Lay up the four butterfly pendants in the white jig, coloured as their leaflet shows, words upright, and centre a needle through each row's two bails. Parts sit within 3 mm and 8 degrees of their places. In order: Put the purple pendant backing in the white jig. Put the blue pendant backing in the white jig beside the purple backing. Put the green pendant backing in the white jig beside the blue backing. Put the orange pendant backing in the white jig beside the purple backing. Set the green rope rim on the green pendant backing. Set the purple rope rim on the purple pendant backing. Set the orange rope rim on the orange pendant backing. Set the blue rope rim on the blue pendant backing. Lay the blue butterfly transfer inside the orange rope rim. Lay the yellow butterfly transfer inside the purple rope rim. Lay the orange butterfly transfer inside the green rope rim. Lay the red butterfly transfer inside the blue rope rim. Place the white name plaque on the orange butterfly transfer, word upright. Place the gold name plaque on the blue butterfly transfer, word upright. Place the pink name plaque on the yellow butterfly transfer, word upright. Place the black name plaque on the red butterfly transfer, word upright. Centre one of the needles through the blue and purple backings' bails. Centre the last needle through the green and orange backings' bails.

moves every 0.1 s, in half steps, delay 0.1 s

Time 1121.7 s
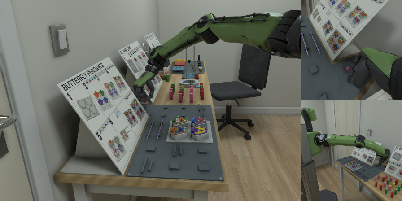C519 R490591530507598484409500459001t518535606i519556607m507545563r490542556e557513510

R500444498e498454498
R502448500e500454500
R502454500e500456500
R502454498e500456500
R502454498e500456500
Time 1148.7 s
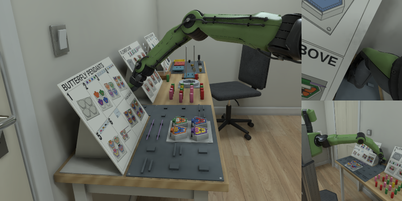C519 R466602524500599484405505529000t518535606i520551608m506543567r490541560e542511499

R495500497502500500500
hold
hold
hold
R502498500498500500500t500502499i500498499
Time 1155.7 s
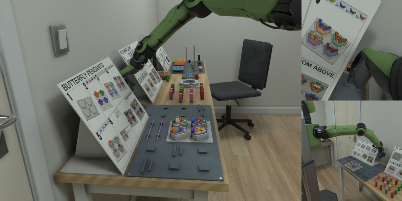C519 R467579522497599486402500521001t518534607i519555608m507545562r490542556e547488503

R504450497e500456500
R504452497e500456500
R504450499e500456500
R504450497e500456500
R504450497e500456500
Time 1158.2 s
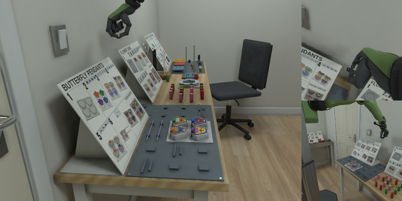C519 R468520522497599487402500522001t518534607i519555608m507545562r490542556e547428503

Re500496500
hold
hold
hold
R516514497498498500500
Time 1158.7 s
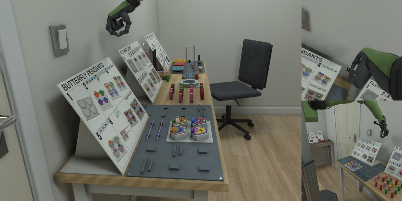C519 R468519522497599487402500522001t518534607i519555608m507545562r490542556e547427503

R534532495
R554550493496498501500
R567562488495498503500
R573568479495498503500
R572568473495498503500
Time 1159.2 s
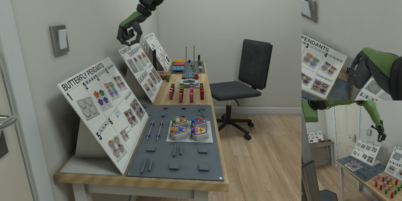C519 R482533519496599484402499520001t518534607i519555608m507545562r490542556e558435510

R571566467495498505500
R570568463495500505500
R569568459497500505500
R569566457499500504500
R566566455498502502500
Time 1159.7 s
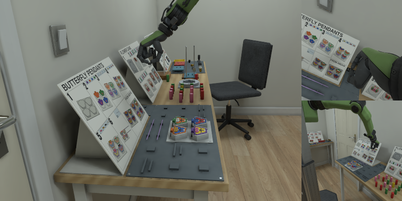C519 R501551509492598481402496519001t518534607i519555608m507545562r490542556e578451516

R565566452500502502500
R563566450502504502500
R563566450502504500500
R563564448502504498500
R563564448501504496500
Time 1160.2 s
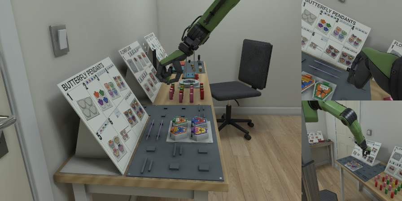C519 R518569496491598482403495523001t518534607i519555608m507545562r490542556e597472511

R563562448503504493500t501504498r500501500
R562560446502504491500
R560558446502504491500
R557554449502502489500
R547542460502502491500
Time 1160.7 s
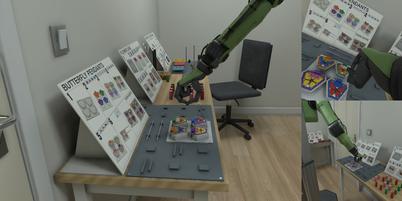C519 R534585482497599485403501526001t518534607i519555608m507545562r490543556e613489498

R535528472501502494500
R519514486501500496500
R507504494
hold
hold
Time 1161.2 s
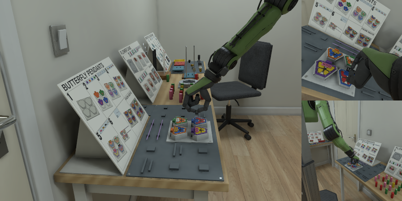C519 R539589478500599486404504527001t518534607i519555608m507545562r490543556e616492494

R500504500
R500516500e500516500
R500526500e500526502
R500526500e501526504
R500514500e500514502
R500504500
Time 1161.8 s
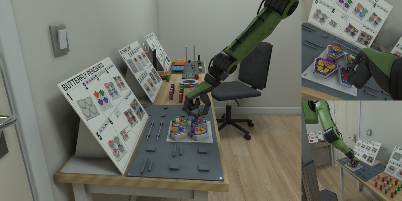C519 R539594478500599486404504527001t518534607i519555608m507545562r490543556e616497494

hold
hold
hold
hold
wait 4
R500504500498498502500
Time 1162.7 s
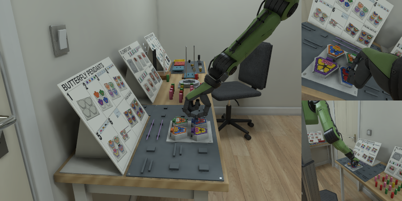C519 R539594478500599486404504527001t518534607i519555608m507545562r490543556e616497494

R500506502497494505500
R500508502495494505500
R500506500497496505500
R500506498
R500506500498498502500
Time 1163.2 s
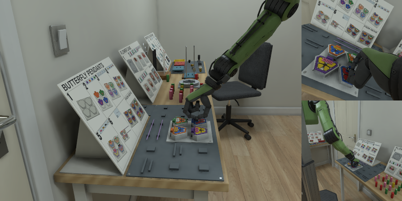C519 R539596478497599483403501523001t518534607i519555608m507545562r490543556e616498493

R500506500
hold
hold
hold
Rt500502499i500497498
Rt501500500i500499500
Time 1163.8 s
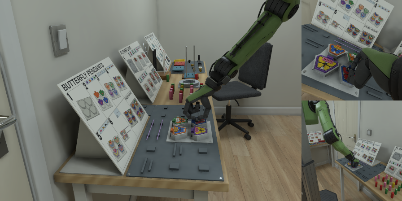C519 R539597478496598483403500522001t518534607i519555608m507545562r490543556e616499493

Rt500498500i500502500
Rt500497500i500503500
Rt500497500i500506500m500500501r500499501
Rt499500500i499505500m500499506r500498505
Rm500499508r500499505
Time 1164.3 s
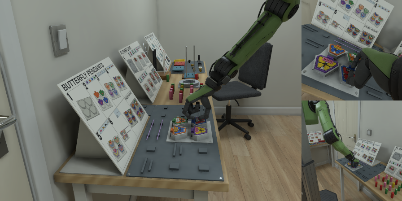C519 R539597478496598483403500522006t518531607i519560608m507544564r490542558e616499493

Rm500499507r500499505
Rm500500506r500499505
Rr500499505
hold
hold
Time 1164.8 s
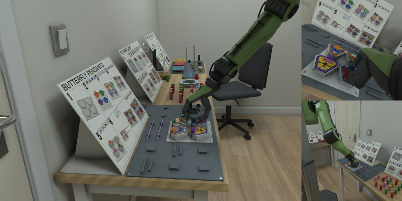C519 R539597478496598483403500522005t518532607i518562608m507543573r490541566e616499493

Rm500500501
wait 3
R497490505t500502499i500498499
R492478512502500500500t500504498i500496498m500500498r500500498
R483466526t500501499i500499499m499500500r500499500
R472460541502498502500t500503499i500498499m500500498r500500498
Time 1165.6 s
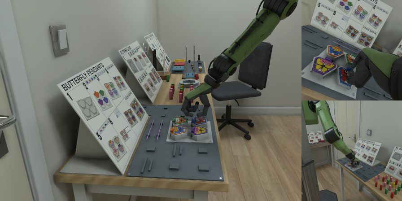C519 R537593481496599484403500522001t518535605i518559607m506543573r490540565e614495497

R461448547505496503500t500503499i500497499m500500497r500500497
R451438549
R446432544502496502500t500498501i500502501m500500502r500500502
R442430537502494502500m500500502
R440428525502494502500m500500502
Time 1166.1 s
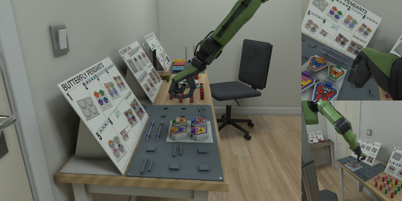C519 R524576493495599486402498518001t518535605i519559607m506543573r490540565e600477511

R437426513502492500500m500500502
R438428499502492498500
R444436487502492498500
R456450483501492496500
R470466484
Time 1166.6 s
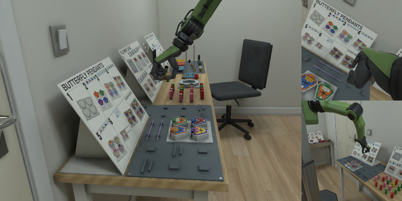C519 R509559493498599487401499511002t518534606i518560607m507543574r490540566e579456516

R485482489500498498500
hold
hold
hold
hold
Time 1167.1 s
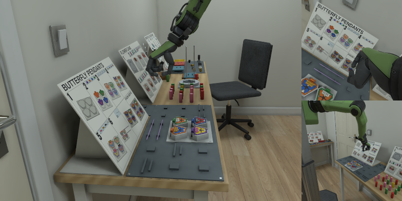C519 R507556491499599487401500510002t518534606i518560607m507543574r490540566e575453516

R498506498e502508500
R500518500e500520500
R500530500e500530500
R500540500e504542501
R498550498e511554502
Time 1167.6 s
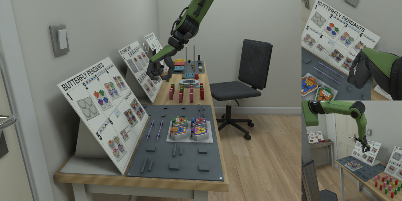C519 R507562491499599487401500510002t518534606i518560607m507543574r490540566e575459516

R498556498e516562501
R498554498e513558501
R498552498e508552500
R496550499e502546500
R496550499e504548499
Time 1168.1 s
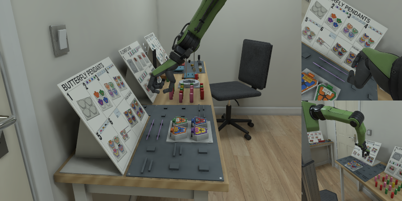C519 R508576492497599487401499510002t518534606i518560607m507543574r490540566e577473516

R495550497e502546500
R495550497e502548500
R496550499e502548500
R496550499e502546500
R495550497e502546500
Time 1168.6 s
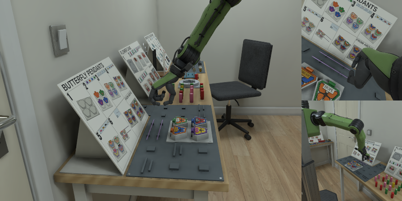C519 R507588492497599487401499510002t518534606i518560607m507543574r490540566e578486516

R495550497e502546500
R496548499e498542500
R496542499e487532499
R496530499e483520497
R498514498e490510500
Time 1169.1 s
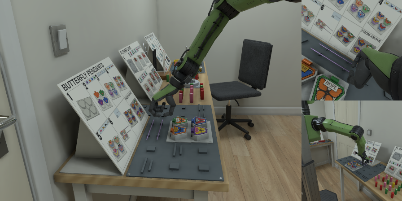C519 R507599492498599487401500510002t518534606i518560607m507543574r490540566e575496516

hold
hold
hold
hold
hold
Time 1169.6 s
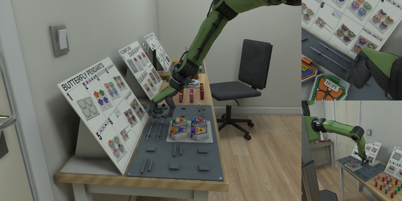C519 R507599492499599487401500510002t518534606i518560607m507543574r490540566e575496516

hold
hold
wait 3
R500504498501500504500
R502510498500500508500
R502512498500500508500
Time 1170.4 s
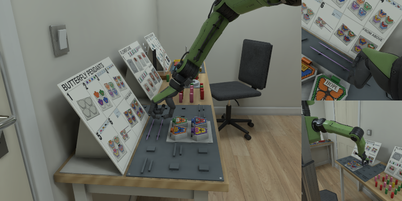C519 R507600491496599487401497510002t518534606i518561607m507543574r490540566e579499516

R502510498502500508500
R500508498
R500508498501500504500
hold
hold
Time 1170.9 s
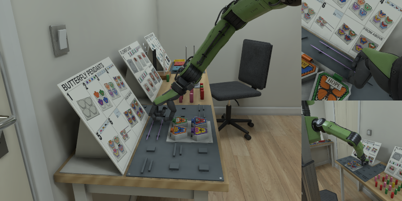C519 R507603491491599488401493510002t518534606i518560607m507543574r490540566e584506515

hold
Rt500505501i500496501
hold
R500500500t500504500i500495500
Ri501495500
Ri501495500
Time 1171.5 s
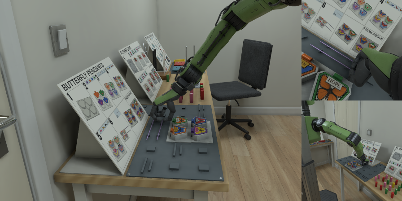C519 R507603491491599488401493510000t518539606i519556608m507543574r490540566e584506515

Rt500496500i500498500
Rt500501499i500497498m500501499
Rt501504498i501495497m500500497r500500497
Rm500500497
Rt500503499i500497499m500500497r500500497
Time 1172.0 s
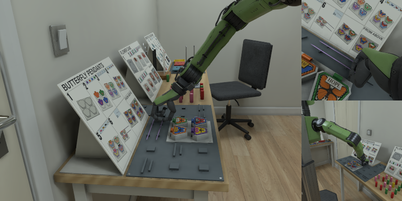C519 R507603491491599488401493510000t518539606i519552607m507543572r490540564e584506515

Rm500500497r500500497
Ri500496498m500500497
Ri501496498m500500497r500500497
Rm500500497r500501498
hold
hold
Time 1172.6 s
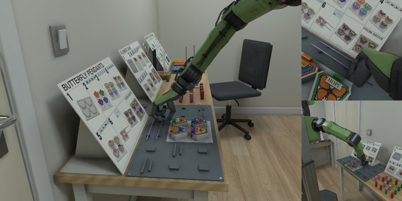C519 R507603491491599488401493510000t518539606i519551608m507544567r490541559e584506515

Rm500501499r500498499
hold
hold
Rr500499500
Rr500499500
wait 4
R500496500
R500484500e500484500
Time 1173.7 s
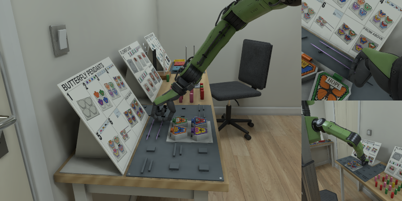C519 R507603491491599488401493510000t518539606i520552608m507544566r490539558e584506515

R502468500e502470500
R502454500e498454500
R502446500e488440502
R500442500e482434502
R502448500e490444502
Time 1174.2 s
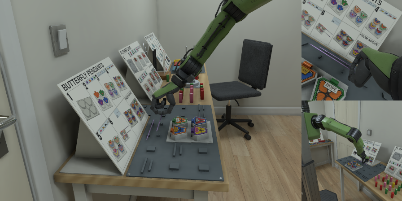C519 R507592491492599488401494510000t518539606i520551608m507544566r490539558e582493516

R502452500e498454500
R504452501e498454500
R502454502e504460499
R502468500e516478497
R502484500498500502500e514492497
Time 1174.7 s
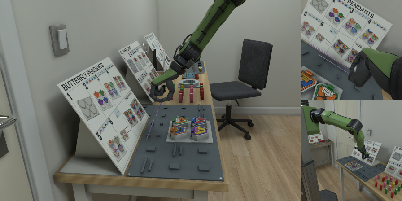C519 R507580491492599488401493510000t518539606i520551608m507544566r490539558e583482515

hold
hold
hold
hold
R511510514500500498500
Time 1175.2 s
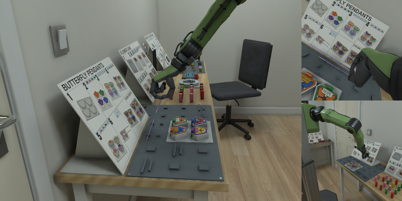C519 R507579491492599487401493510000t518539606i520551608m507544566r490539558e584482515

R525524532501500496500
R541536549500500492500
R553540558500500490500
R560542563500500490500
R565540564500500490500
